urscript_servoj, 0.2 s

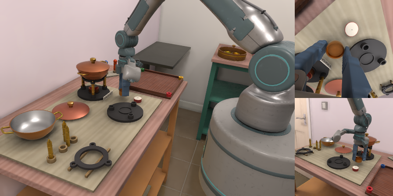R joints 9 51 93 4 40 -63, 606 -76 55, -6 6 -100, -78 62 8, 47. Torso joints 252. Camera 11 726 550, 45 -77 -46, -84 -54 8
servoj([0.1504, 0.8857, 1.6235, 0.0746, 0.6954, -1.1025])
rq_move(122)
set_torso([0.252])

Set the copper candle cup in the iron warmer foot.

servoj([0.0988, 0.8099, 1.7382, 0.0688, 0.6639, -1.0998])
rq_move(150)
